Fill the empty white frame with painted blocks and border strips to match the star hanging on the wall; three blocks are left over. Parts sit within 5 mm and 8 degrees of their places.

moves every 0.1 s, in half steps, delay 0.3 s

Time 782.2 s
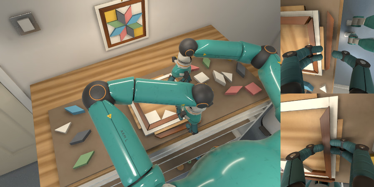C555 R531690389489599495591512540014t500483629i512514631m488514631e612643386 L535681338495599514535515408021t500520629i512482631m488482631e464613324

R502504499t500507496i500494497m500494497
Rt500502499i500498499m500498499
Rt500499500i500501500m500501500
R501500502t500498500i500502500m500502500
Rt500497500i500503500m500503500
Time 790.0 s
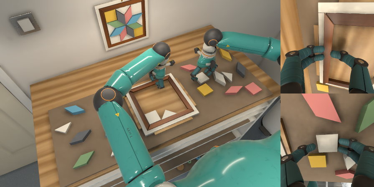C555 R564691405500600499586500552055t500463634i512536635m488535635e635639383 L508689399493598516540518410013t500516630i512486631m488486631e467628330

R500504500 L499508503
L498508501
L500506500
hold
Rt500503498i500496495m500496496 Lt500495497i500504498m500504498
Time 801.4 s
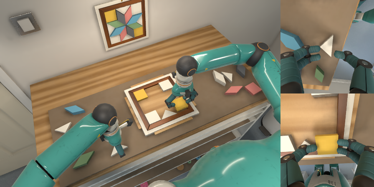C555 R532685363500600500592500540046t500467630i512531631m488531631e602638386 L466684317500600500551500414031t500525629i512476631m488477630e426620254

R500514500 L499526498
R500514500 L500528500
R502514499 L500526500
R504512498 L500520500
R504510498 L500514500
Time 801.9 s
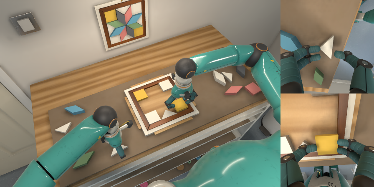C555 R532688363501600501592498540046t500467630i512531631m488531631e602639386 L465689316500600500551500414031t500525629i512476631m488477630e425621254

L500508500
R502502499 L500504500
hold
hold
Rt500504499i500496498m500496499 Lt500496500i500504500m500504500
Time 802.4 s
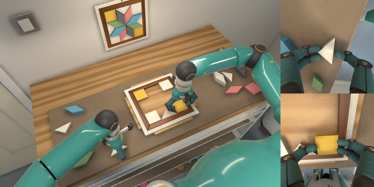C555 R532691362501600501592498540046t500467630i512531631m488531631e602640386 L465693317500600500551500414031t500525629i512476631m488477630e425622255

Rt500501500i500498500m500499500 Lt500495500i500505500
Rt500499501i500501500m500501500 Li500505500m500504500
Rt500499502i500502501m500502501 Lt500501500i500505500m500501500
Lt500500499i500501499
Rt500499500i500502502m500502502 Lt500498498i500503498m500503499
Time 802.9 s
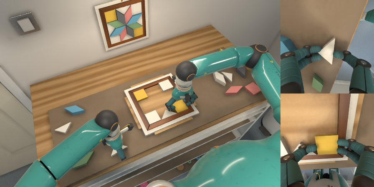C555 R532691362501600501592498540047t500467630i512531631m488531631e602640386 L465693317500600500551500414026t500522629i512479631m488479630e425622255

L500498500t500496498
R500492500 L500488500t500497499i500501499m500502499
R501484502e502484499 L501476502i500502499m500502499
R506478504 L507464508500496500500m500503499
R513474510t500505499i500496498m500496498 L517456515500490500500t500496499i500503499m500504499
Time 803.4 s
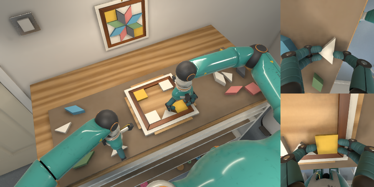C555 R533690362501600501592498540050t500466631i512533633m488533633e602640386 L465692317500600500551500414025t500522629i512480630m488480630e425622254

R525478518m500495498 L529464529500480500500i500504499
R534484525t500505499i500496498 L541474542500474500500
R541490533t500499500i500500499m500500499 L548484549500468500500t500495498m500505498e509490581
R545494536t500501500i500498500m500499500 L554490554500464500500
R547498537498498501500m500499500 L558496556500462500500
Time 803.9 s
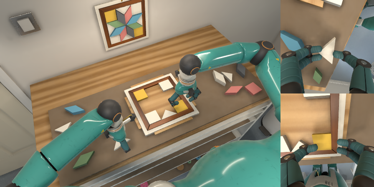C555 R537684366501600501592498540042t500470630i512530631m488529631e608636386 L472682322500600500562500421025t500522629i512480631m488480631e426620264

R547498535 L558500556500462500500
R547500535500500500500 L556500557502464499500
R547500535 L555500555502464499500
R547500537 L555500555500462500500i500504498e536492574
R547500537 L555500555500462500500
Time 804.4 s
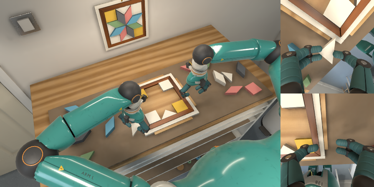C555 R550683376501600501592499540040t500471630i512528631m488528631e623636385 L487681338500600500585500447025t500522629i512480631m488480631e431619288

R547500535 L556500557502464499500
R547500535 L556500557502464499500t500494497
R547500537 L555500555500462500500
R547502537498500501500 L557500555500462500500
R547502535e543490483 L557502555503464501500e557494555
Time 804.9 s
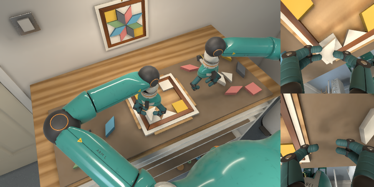C555 R562683385501600501592499540040t500471630i512528631m488528631e634636383 L501681352500600500597500476025t500522629i512480631m488480631e440618304

R547502535 L555504555503464501500e559494549
R547502535 L555510555502462499500e561502549
R545504536 L555516555502464499500e559508545
R542504535 L552518552500466500500e560508541
R537504528 L544516545500470500500e555508534
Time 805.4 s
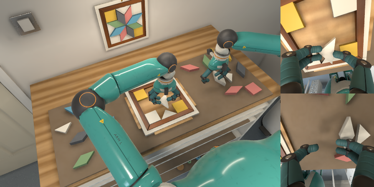C555 R576684396501600500592500540040t500471630i512528631m488528631e648634377 L518682368500600500599500515025t500522629i512480631m488480631e459618322

R528502521501500502500 L532510532502478499500e540506523
R518498512 L521504520502488499500e522504512
R509498505 L510500509502494499500e511500506
Le503500503
hold
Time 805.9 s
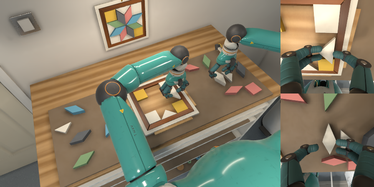C555 R585685403500600500592500540040t500471630i512528631m488528631e654633374 L528686379500600500592500538025t500522629i512480631m488480631e472620330

hold
R498510501
R500522500
R500528500
R500524500
R499518498
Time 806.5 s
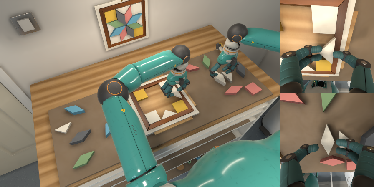C555 R585686403500600500592500540040t500471630i512528631m488528631e654634374 L529686379500600500592500539025t500522629i512480631m488480631e472620331

R499510498
R500504500
hold
Rt500504500i500496500m500496500
Rt500505500i500495500m500495500
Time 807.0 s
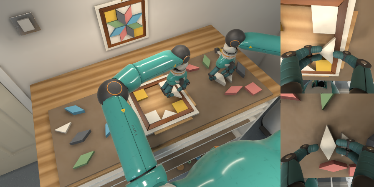C555 R585691403500600500592500540040t500471630i512528631m488528631e654636374 L529686379500600500592499539025t500522629i512480631m488480631e472620331

Ri500495500m500495500
Rt500503499i500495500m500495500
Rt500499498i500499499m500499499
Rt500501498i500498499m500498499
hold
R496498500t500503499i500497499m500497499
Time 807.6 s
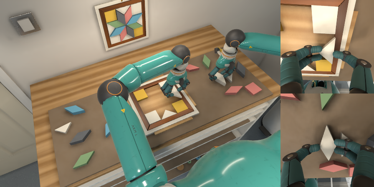C555 R585691403500600500592500540032t500474629i512523631m488524631e654636374 L529686379500600500592500539025t500522629i512480631m488480631e472620331

R493496499
R486496497t500504499i500496499m500496499
R481498495t500505499
R479502496i500495499m500495499
R480502498t500506498i500495498m500495498
R484502498t500507498i500494498m500494498 Lm500506497
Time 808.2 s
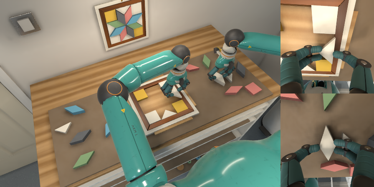C555 R583690403500600500592500540032t500474629i512523630m488523630e653636375 L529686379500600500592500539025t500522629i512480631m488480631e472620331

R490500497t500506498i500495498m500495498
Rt500502499i500498499m500498499
Rt500499500i500501500m500501500
Rt500497500i500502500m500502500
Rt500496500i500504500m500504500
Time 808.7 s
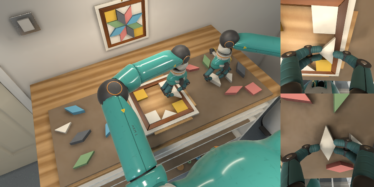C555 R579690402500600500592500540031t500474630i512523631m488523631e649637377 L529686379500600500592500539025t500522629i512480631m488480631e472620331

Rt500498500i500504500
hold
hold
hold
R500494500t500501500
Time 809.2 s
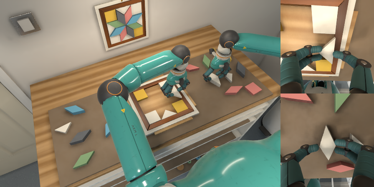C555 R579691402500600500592500540038t500471630i512526631m488526631e649637377 L529686379500600500592500539025t500522629i512480631m488480631e472620331

R503484501
R517476504
R535474507500496500500t500503500i500497500m500497500
R564480515500492500500t500503499i500498499m500498499
R584488522500490500500t500503500i500497500m500497500
R573496520500492500500t500502499i500498499m500498499
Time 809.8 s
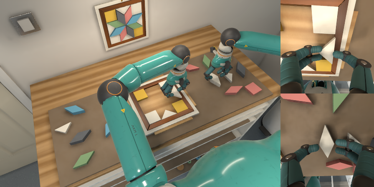C555 R580688402500600500592500540038t500472630i512527631m488527631e650636376 L529686379500600500592499539025t500522629i512480631m488480631e472620331

R548500513t500501500i500499500m500499500
R522500506499498498500t500502499i500497499m500497499e511488489 L498500501
Rt500498500i500500501m500500501
Rt500499500
R500502500500500500500
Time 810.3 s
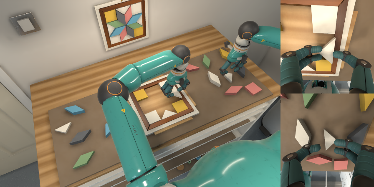C555 R598685407500600500589500546031t500476629i512524630m488524630e662631368 L529686379500600500592499539025t500522629i512480631m488480631e472620331

R500502500 Lt500493497i500505498m500507496
R500510500i500500499 L500504500503500492500t500491496i500506498m500508496
R499520498 L498510501507500486500m500509496
R497528499 L496514500507500486500i500507498
R498530501 L497514499504500490500
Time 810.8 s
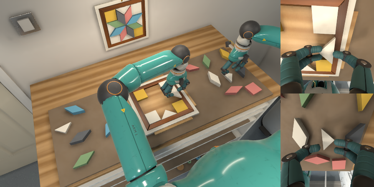C555 R598685407500600500588500547032t500475629i512524631m488524631e662631368 L529686379501600501592499539025t500522629i512480631m488480631e471620330

R500526500 L501514502
R502522499 L504514500
R503514501 L504510500
R500508500 L503506501
hold
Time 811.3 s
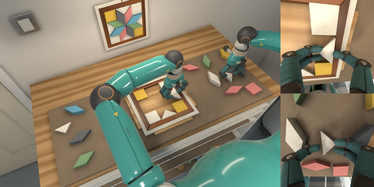C555 R598692406500600500588500547032t500475629i512524630m488524631e662633368 L529689380510599505591489539024t500522630i512481631m488480631e466623329

hold
Rt500504500i500496500m500495499 Lt500493497i500505498m500507497
Rt500505500 Lt500498499i500502499m500502499
Ri500495500m500495499 Lt500501500i500499500m500499500
Rt500503500i500495500m500495500 Lt500503500i500498500m500498500
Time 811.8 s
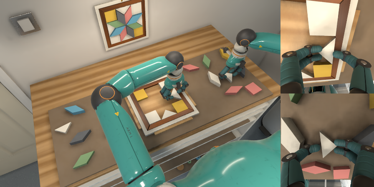C555 R598694406500600500588500547031t500475629i512523630m488523631e662633368 L529690380510599505591489539024t500522630i512480631m488480631e466623329

Rt500500499i500499499m500498499 Li500497500m500497500
Rt500504498i500496498m500496498 Lt500502500i500497500
Rt500507496i500494497m500494497 Lm500499500
Rt500508496i500494497m500493497
R500500500t500509496i500492497m500492497
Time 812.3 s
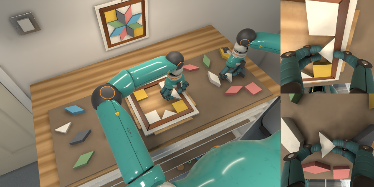C555 R598693406500600500588500547025t500478629i512520630m488520631e662633368 L529690380510599505591489539029t500524630i512478631m488477631e467623329

R500490500 L500492500i500500499
R498476501 L497484499i500499499m500499499
R490462496 L488474496500494500500m500499500
R477456490 L475470491498490501500
R459462484 L453474485499482503500
R443472478500502500500 L433484478499474503500
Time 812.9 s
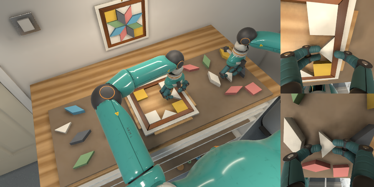C555 R598690406500600500588500547025t500478629i512520631m488520631e662632368 L529688380510599505591489540031t500525629i512477630m488477631e466622328

R430484472 L419490475498468501500
R423490469 L409494472498464501500
R421496470500502500500 L405498469499464503500
R420500468e439506531 L407500469499464503500
R420500468e434502529 L408500470496464502500
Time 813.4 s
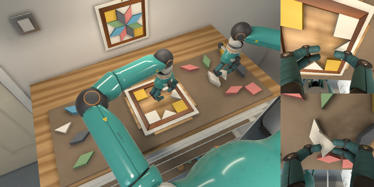C555 R583682401500600500589500546025t500478629i512520631m488520631e651633375 L512683374508600506580490559031t500525629i512476630m488476631e452618317

R421500470500502500500 L408500470496464502500
R423500469 L408502470498464501500
R423500469 L405500469499464503500
R420500468500502500500 L407500469496464502500e469492439
R420500468 L408500470496464502500
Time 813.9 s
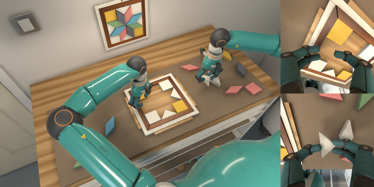C555 R562682392500600500590500544025t500478629i512520631m488520631e633635383 L486683366504600506555493583031t500525629i512476630m488476631e438618301

R423500469 L409498472498464501500
R423500469501502502500 L408500470498464501500
R423500469 L405500469498464501500
R421500470498502501500 L406500471496464502500
R420500468 L408500470496464502500
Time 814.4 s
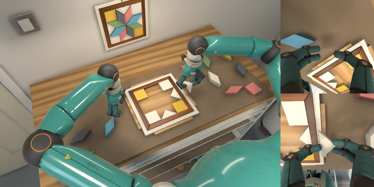C555 R540682383500600500590500543025t500478629i512520631m488520631e611636386 L461682358502600505524494597031t500525629i512476630m488476631e430618284

R422500467500502500500 L408502470498464501500
R423500469 L408500470498464501500e494496464
R421502470501502502500 L408500470498464501500
R423510469 L408500470498464501500
R423518469 L408506470498464501500
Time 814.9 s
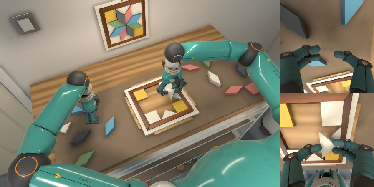C555 R518682374501600500591500541025t500478629i512520631m488520631e589636383 L435683350500600503489497599031t500525629i512476630m488476631e427619273

R428520471501502502500 L414506475498468501500
R437516474 L426504476498472501500
R454510482 L446502483498478501500
R471504488 L465502488497486499500
R487500495 L485500495
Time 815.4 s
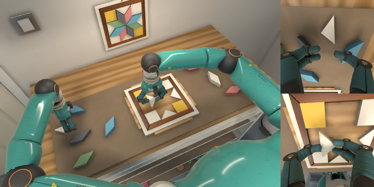C555 R498685366500600500592500540025t500478629i512520631m488520631e570637375 L410684342500600501458499591031t500525629i512476630m488476631e426621268

hold
hold
hold
R503508501498500505500 L501510502
R504514500495500513500 L501522502
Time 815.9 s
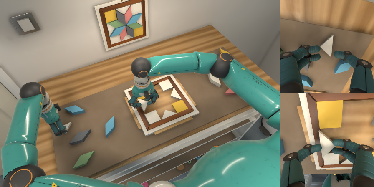C555 R492686364499600500592501540025t500478629i512520631m488520631e566637372 L404684340501600500450500587031t500525629i512476630m488476631e426621268

R504516500493500516500 L500528500
R503514501495500513500 L500528500
R499512498 L500526500
R497510497 L500522500
R497508497498500501500 L500514500
